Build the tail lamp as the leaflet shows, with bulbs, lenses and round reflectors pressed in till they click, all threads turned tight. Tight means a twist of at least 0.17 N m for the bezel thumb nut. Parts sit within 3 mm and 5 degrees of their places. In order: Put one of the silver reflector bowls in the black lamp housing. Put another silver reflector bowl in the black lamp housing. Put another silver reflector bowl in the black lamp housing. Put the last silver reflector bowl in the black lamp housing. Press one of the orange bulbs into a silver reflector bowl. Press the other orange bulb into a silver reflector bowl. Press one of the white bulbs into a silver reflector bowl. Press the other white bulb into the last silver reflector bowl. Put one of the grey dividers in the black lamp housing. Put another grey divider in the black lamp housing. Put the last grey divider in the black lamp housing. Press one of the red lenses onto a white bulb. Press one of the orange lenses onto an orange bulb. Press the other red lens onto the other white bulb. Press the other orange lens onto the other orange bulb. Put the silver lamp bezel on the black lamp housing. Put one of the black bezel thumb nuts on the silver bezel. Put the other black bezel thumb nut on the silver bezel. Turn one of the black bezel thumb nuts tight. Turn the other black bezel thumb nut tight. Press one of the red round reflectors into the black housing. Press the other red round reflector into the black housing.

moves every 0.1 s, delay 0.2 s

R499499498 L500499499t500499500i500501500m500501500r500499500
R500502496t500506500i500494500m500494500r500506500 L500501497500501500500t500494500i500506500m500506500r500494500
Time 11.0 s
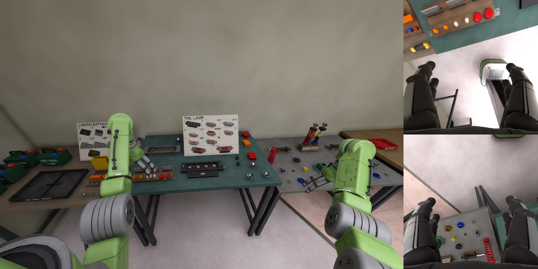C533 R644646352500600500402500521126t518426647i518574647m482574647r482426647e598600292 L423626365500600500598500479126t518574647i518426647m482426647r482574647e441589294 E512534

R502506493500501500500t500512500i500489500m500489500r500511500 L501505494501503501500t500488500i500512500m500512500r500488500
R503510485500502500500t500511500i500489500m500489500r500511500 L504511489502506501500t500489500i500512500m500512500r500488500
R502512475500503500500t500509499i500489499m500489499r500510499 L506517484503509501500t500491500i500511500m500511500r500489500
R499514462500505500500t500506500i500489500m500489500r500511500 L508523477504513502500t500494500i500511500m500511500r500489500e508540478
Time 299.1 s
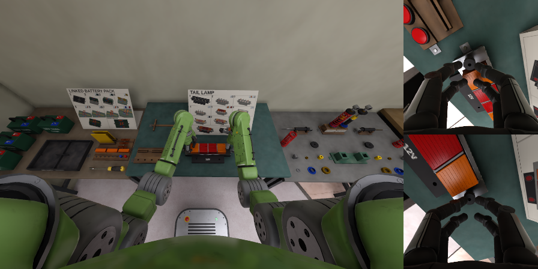C557 R545685351504600498536500593013t519487646i518516648m482514647r482486646e547637276 L481685351504600497539501592021t518514647i518476650m482487646r482513647e458627278 E500557

R498500507501440500500t500499500 L497500507500440500500
R495500507501441500500 L496500507501441500500
R494500505500441500500 L494500505501441500500
R493499503500441500500 L493500503500441500500
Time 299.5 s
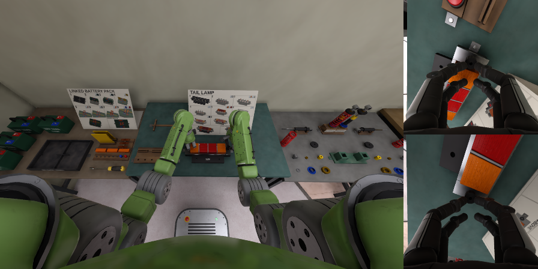C557 R545685355504600503450500586012t519486647i518514647m482514647r482486646e546636277 L481685355504600502453500588012t518514647i518486647m482487646r482513647e458624279 E500557

R492499501500441500500 L492499502500441500500
R491499499500441500500 L492499500500441500500
R492499498501441500500 L492500498500441500500
R492500497501441500500 L492500496501441500500e499498500
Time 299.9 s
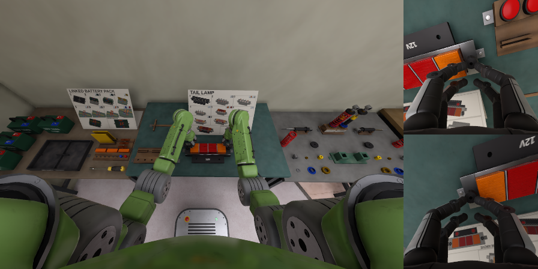C557 R541685356501600505401500515013t519486647i518514647m482514647r482486646e546635277 L478685357501600505402500519012t518514647i518486647m482487646r482513647e458622279 E500557

R493500495500441500500e500496501 L493499495501441500500e499498499
R494499493500441500500e500500500 L494499494500441500500
R496499492500441500500e500499499 L495500492500441500500e500497502
R497500491500441500500e500499500 L497500491500441500500e500493500
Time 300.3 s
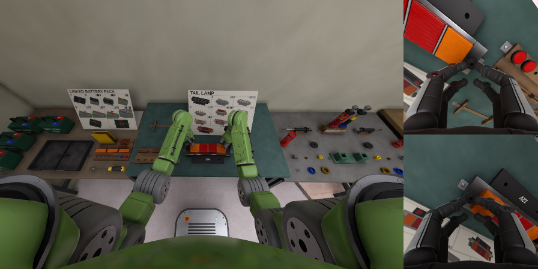C557 R538686355496600504426500432013t519486647i518514647m482514647r482486646e546634277 L474686356497600504424500435012t518514647i518486647m482487646r482513647e458621278 E500557

R499500491500441500500 L498500491500441500500
R501499491500441500500 L500499491500441500500
R503499491500441500500 L502499491500441500500
R504499492500441500500 L504499491500441500500
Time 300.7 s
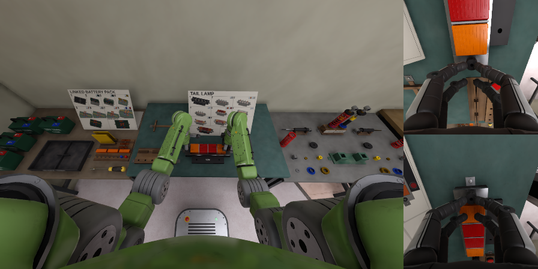C557 R537687352495600500506500400013t519486647i518514647m482514647r482486646e546635276 L473687353495600500503500400012t518514647i518486647m482487646r482513647e458619278 E500557

R505500493500441500500 L506499493500441500500
R507500494500441500500 L507500495500440500500
R508499496500441500500 L508499496500440500500
R508499498500440500500 L508499497500441500500
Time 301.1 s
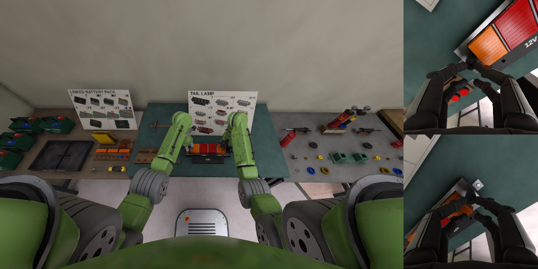C557 R538687349497600496582500442013t519486647i518514647m482514647r482486646e546633275 L474687350497600496580500439012t518514647i518486647m482487646r482513647e458615278 E500557

R508500500500443500500e500497501 L507500499500444500500e501496502
R505504499500463500500 L505504499500463500500
R502507498 L502507498500486500500
R500506498500498500500 L500508497
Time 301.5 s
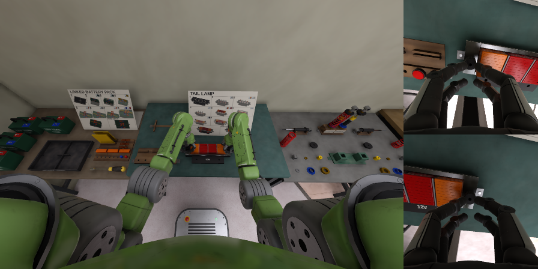C557 R542687348502600495597500526013t519486647i518514647m482514647r482486646e546631274 L478687349501600495597500523012t518514647i518486647m482487646r482513647e458611278 E500557

hold
Rt500498501 L501506498499501500500i500499502
L501506498t501500500i500498503
R500505499499503500500 L500506498499504500500
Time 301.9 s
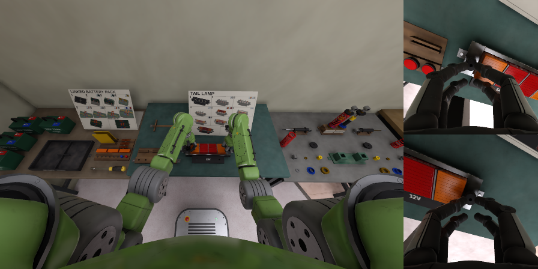C556 R543688349502600496593500538012t519487646i518515647m482514647r482486646e547632275 L479688350502600496594500535010t518514647i518488645m482487646r482513647e459611279 E500557

R497505498499523500500i500499500 L497506497499523499500i500498503
R494505498499546500500t500497502 L494507497498546499500i500498503
R492505499499557500500 L492507499498558500500
R492505501499560500500 L492507500498560500500
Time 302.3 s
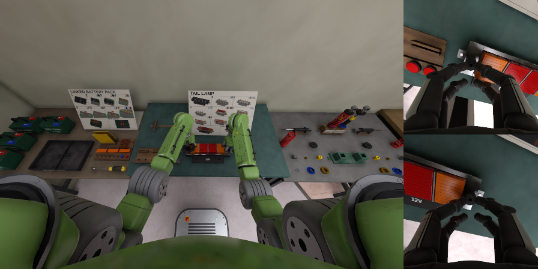C556 R542688349501600496597500525012t518487646i518515646m482514647r482486646e547632276 L478687350501600497598500522010t519514647i518487645m482487646r482513647e458612279 E500557

R493505503498561500500 L493507502498561500500i500497503
R494505504498560500500t500496502 L494507503498561500500i500496503
R495505505499560500500 L495507505498561500500i500495504
R496505507499561501500 L496507506498561501500t499500500
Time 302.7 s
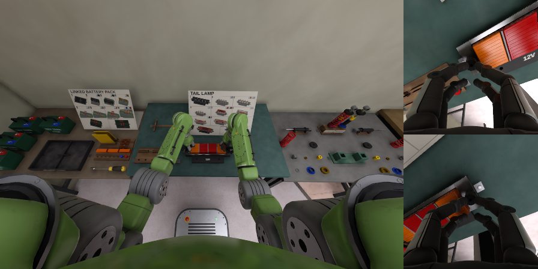C556 R539688350497600497588501452012t518487646i518515646m482514647r482486646e546634276 L475687351497600497586501450009t519514647i518488646m482487646r482513647e458615279 E500557

R498505507499561501500e500502502 L498507506498560501500i500493504e500513502
R500505507499561501500t501495502i500498500 L500507505498561501500
R502505508499561500500 L502507505498561501500i500491504
R504505507499560500500 L503508505499561501500i500491504
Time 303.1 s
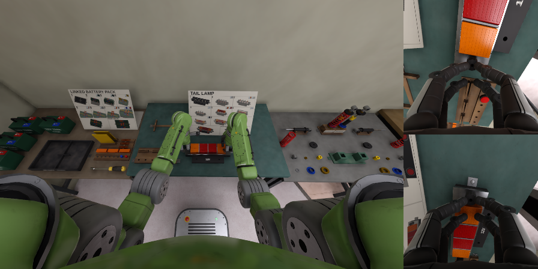C556 R537688352495600500518501402012t518487646i518515646m482514647r482486646e546635277 L473687354495600501515502401008t518514647i518490646m482487646r482513647e458618279 E500557

R506505506500560501500t501494502 L505508504499561501500i500490504
R507505505500560501500 L506507502499561502500i500489504
R508505503500560501500 L507508501500561502500
R509505502500560500500 L508508499500560502500i500489504
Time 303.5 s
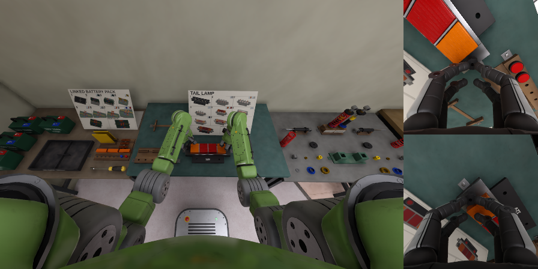C556 R538688356497600504426500433013t519487646i518515646m482514647r482486646e546636278 L475687358498600505424502435008t518514647i518490646m482487646r482513647e458621280 E500557

R510505500500561500500t500494502 L508508496500560502500
R510505498500561500500i500498501 L507508495499561501500i500489504
R509505495500561500500 L506508493499561501500
R509505494500561500500 L506508492500561501500i500489504
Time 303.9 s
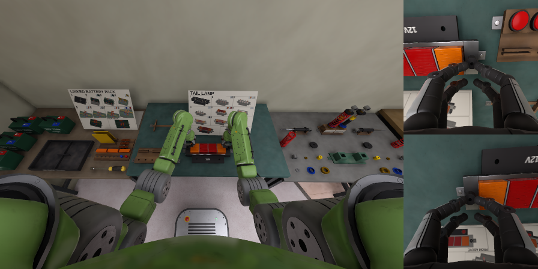C556 R541688357501600505401500515013t519486646i518515646m482514647r482486646e546636278 L478687358502600506402501518010t518514647i518488646m482487646r482513647e458623280 E500557

R507505492500560500500 L505508490501561501500
R506505491500560499500t500499500 L503508489500561500500
R504505490500560499500t500501500 L500508488500561500500i500491504
R501505489499561499500t499502499 L498508489500561500500
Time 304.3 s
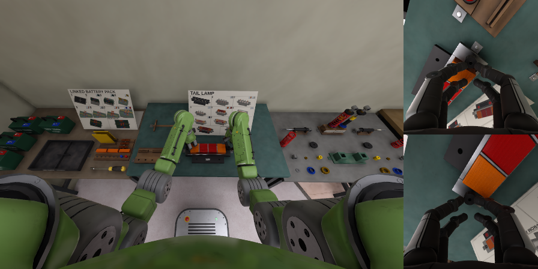C556 R544688355504600503450499587017t519481648i518514647m482514647r482486646e547637278 L481687356505600503453500588012t518514647i518485646m482487646r482513647e459625280 E500557

R499505489499561500500t499503499 L496508489500560500500
R498505490499558500500t499504499 L495508490500557500500i500492505
R498501493499538499500t500505499i500500501 L496504493499538499500
R499497497499512499500t500505499 L498500497499513499500i500493504
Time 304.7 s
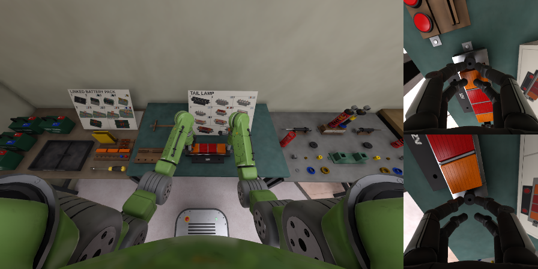C556 R545688352504600499536499593017t518481648i518513647m482514647r482486646e546638277 L481687352504600498539500592013t518514647i518485646m482487646r482513647e458627279 E500557

R501497502499481500500t500505499i500501500 L500501502500482499500
R502498505499456500500t500503499i500500499 L501501504500456499500
R502499506500444500500t500500499 L501502505500444499500i500495502
R500499506500441500500t500499500 L500501505500441500500i500500499e500499502
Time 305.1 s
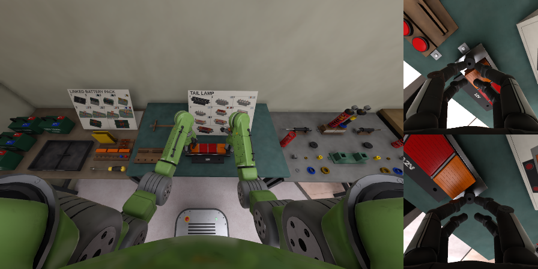C557 R544687350504600497560500580013t518485647i518514648m482514647r482486646e546638276 L481686351503600497563500578013t518514647i518484648m482487646r482513647e458627278 E500557

R499499507500440500500i500501500 L499499506500441500500i500506497
R497499507501441500500 L498499507501441500500i500507497
R496499506501441500500 L496500506501440500500
R494500505500441500500 L494500505500441500500
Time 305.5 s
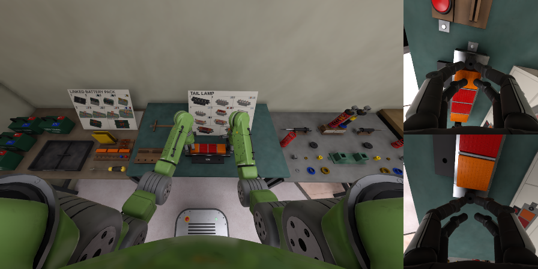C557 R545687354505600501470500596012t518486647i518514647m482514647r482486646e547637277 L481687354505600501474500597016t518514647i518482649m482487646r482513647e458626279 E500557

R492500503500441500500 L492499504500441500500i500501499
R492499501500441500500 L492499502500441500500
R492499500501441500500 L492500499500441500500
R492499498501441500500 L492499498500441500500
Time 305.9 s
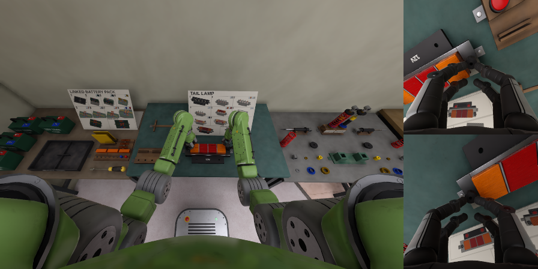C557 R543687356502600504412500547013t518486647i518515647m482514647r482486646e546636277 L479687357503600504413500550012t518514647i518486647m482487646r482513647e458624279 E500557

R492500496500441500500 L492499497500441500500
R493499495500441500500e499500500 L493499495500441500500
R494499494500441500500e500501500 L494500493500441501500
R495499492500441500500 L495500492500441501500
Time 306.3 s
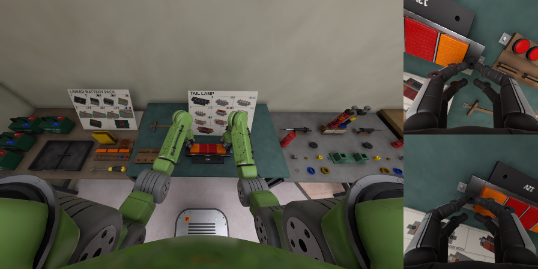C557 R539687356498600505408500461013t518486647i518515647m482514647r482486646e546635277 L475687357498600505407500464011t518514647i518487646m482487646r482513647e458621279 E500557

R497500491500440500500 L497499492501441500500
R499500490500441500500e500499500 L498500491501441500500e500496499
R501499490500441500500e500501500 L500500490500441500500e500496500
R503499492500441500500 L503499491500441500500
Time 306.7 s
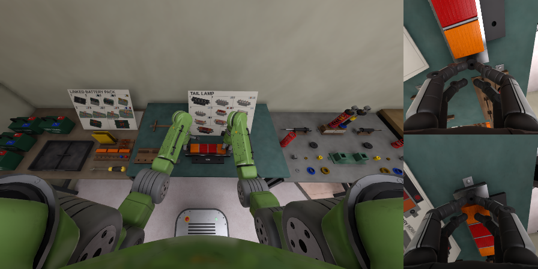C557 R537687353495600501484500401013t518486647i518515647m482514647r482486646e546635276 L473687354495600501481500402011t518514647i518487646m482487646r482513647e458618278 E500557

R504500493500441500500 L505499492500440500500
R506500493500441500500 L505500493500440500500
R507499494500440500500 L506500494500441500500
R508499496500440500500 L507499496500441500500
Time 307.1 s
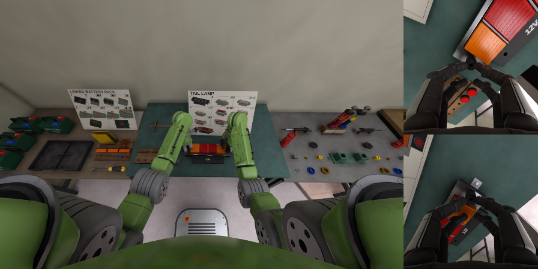C557 R537687350496600497558500418013t518486647i518515647m482514647r482486646e546635275 L474687351495600497555500417011t518514647i518487646m482487646r482513647e458615278 E500557

R508500498500441500500 L508499498501441500500
R508500499500444500500 L508500499501444500500
R505503499500463500500 L505504499500463500500
R502508499500486500500e500496499 L501507499500486500500e501500503
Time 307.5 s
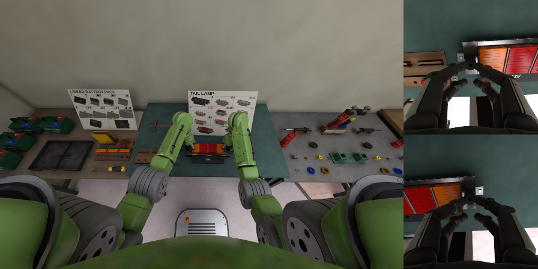C557 R541687348500600495600500494013t518486647i518515647m482514647r482486646e546633275 L477687349499600495600500491011t518514647i518487646m482487646r482513647e458611278 E500557

R500507499 L500507497e500507500
R500506498 L500507497i500498502
Rt501498501
Ri500499500 Lt501499500i500497503
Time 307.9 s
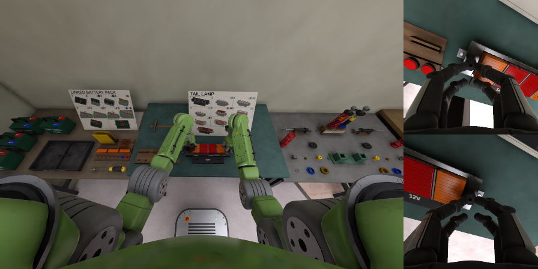C556 R543689349502600496593500538012t518487646i518515647m482514647r482486646e547632275 L479688350501600496594500535010t518514647i518488645m482487646r482513647e458611279 E500557

R500505499499503500500t501497502 L500506498498503499500i500496503
R497505498499523500500t501497502 L497506498498523499500i500496504
R494505498499546500500i500498500 L494506497498546500500i500496504
R492505499499557500500t501496502 L492507498499558500500i500496504
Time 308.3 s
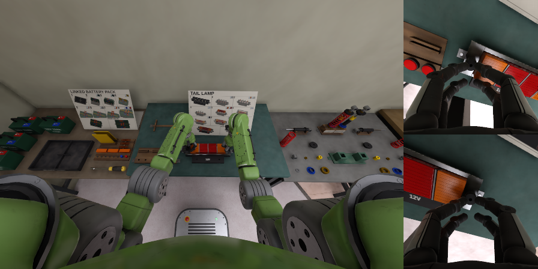C556 R543688349502600496593500537012t518487646i518515647m482514647r482486646e547632275 L478688350501600497594500535009t518514647i518488645m482487646r482513647e458611279 E500557

R492506501498560500500 L492507500498561500500i500495504
R493506503498561500500 L492507502498561500500i500494504
R494506505498561500500t500495502 L494507504498561500500
R495506506499561500500 L495507505498561500500i500493504
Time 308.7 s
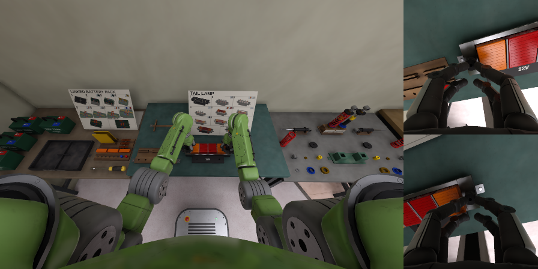C556 R539688349497600496593501462012t519487646i518515647m482514647r482486646e547633276 L475687350497600497591501459008t519513647i518489646m482487646r482513647e458613279 E500557

R497506507499561500500 L496507506498561501500i500492504
R499506508498560500500 L498507506498561501500i500491504
R500506508498560501500t501494502 L500507506498561501500i500490504
R503506508499561501500t501494503e500501502 L502508506498561501500i500489504e501512502
